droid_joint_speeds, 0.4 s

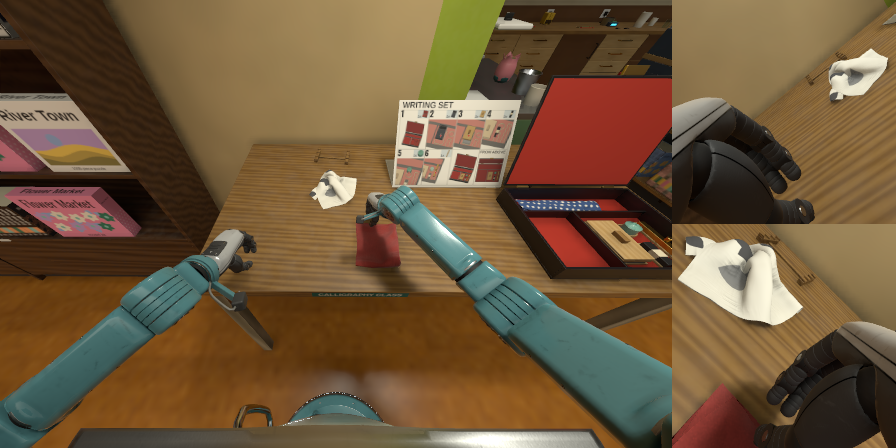R joints 48 13 -43 73 13 -60 37, 637 -113 830, 11 5 -99, 99 6 11, 18, tips 15 30 124, 21 63 125, 4 63 125. L joints 8 43 -27 140 0 -70 52, 437 204 917, 35 -9 -93, -94 1 -35, 18, tips 15 -30 124, 21 -64 125, 4 -63 125. Torso joints 310. Base. Head 0 49. Camera 145 0 1363, 66 0 -75, 0 -100 0

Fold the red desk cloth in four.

[-0.07, 0.03, -0.03, -0.01, 0.03, 0.53, -0.14, 0.81, 0.000, 0.000, 0.000, 0.000, 0.000, 0.000, 0.000, 0.000, 0.000, 0.00, 0.00, 0.00, 0.00, 0.00, 0.00, 0.00, 0.81, 0.000, 0.000, 0.000, 0.000, 0.000, 0.000, 0.000, 0.000, 0.000, 0.000, 0.000, 0.000, 0.000, 0.00, 0.00]
